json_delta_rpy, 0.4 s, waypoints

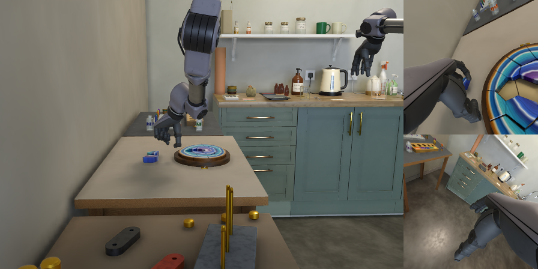R 344 -357 302, 0 0 -100, 100 0 0, 96, tips 15 -12 123, 26 105 124, 5 106 125, -16 106 122, -40 102 103. L 185 398 45, -1 0 -100, -80 -60 0, 30, tips 16 -15 109, 24 -77 109, 5 -44 74, -11 -40 66, -27 -37 59. Base. Camera -1198 334 375, 98 -4 -20, -4 -100 0

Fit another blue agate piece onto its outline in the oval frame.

{"right": {"position": {"x": 0.1, "y": -0.3, "z": 0.2}, "rotation": {"roll": -0.1, "pitch": 0.0, "yaw": 0.0}}, "left": {"position": {"x": -32.8, "y": 65.8, "z": -5.0}, "rotation": {"roll": 0.1, "pitch": -0.2, "yaw": 29.2}, "grip": 0.30, "thumb": {"thumb_x": 0.0, "thumb_y": -2.0, "thumb_z": 0.0}, "index": {"index_x": 0.0, "index_y": 2.0, "index_z": 0.0}, "middle": {"middle_x": 0.0, "middle_y": 0.0, "middle_z": 0.1}, "ring": {"ring_x": -0.2, "ring_y": 0.0, "ring_z": 0.1}, "little": {"little_x": -0.3, "little_y": -0.1, "little_z": -0.2}}}
